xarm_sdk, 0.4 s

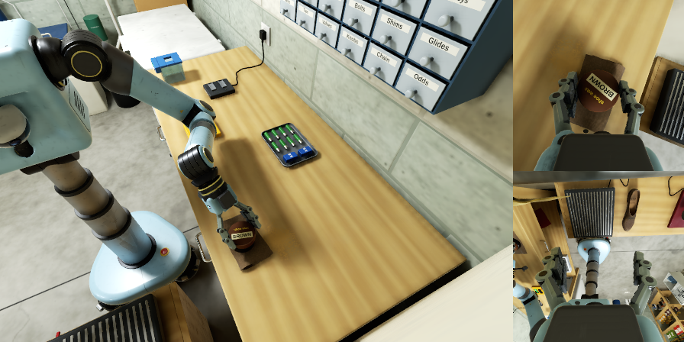R 628 -95 1259, -2 0 -100, 0 -100 0, 104. L 499 445 930, 60 22 -77, 35 -94 0, 68. Camera 810 357 1568, -59 26 -76, 43 90 -3
right.set_servo_cartesian([627.6, -94.6, 1258.9, -179.9, 1.2, 0.1])
right.set_gripper_position(850)
left.set_servo_cartesian([499.1, 445.5, 929.8, 179.9, -39.9, 20.4])
left.set_gripper_position(553)

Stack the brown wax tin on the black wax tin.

right.set_servo_cartesian([627.4, -94.7, 1258.9, -179.9, 1.2, 0.1])
left.set_servo_cartesian([498.7, 445.7, 926.5, 179.9, -39.8, 20.4])
left.set_gripper_position(743)
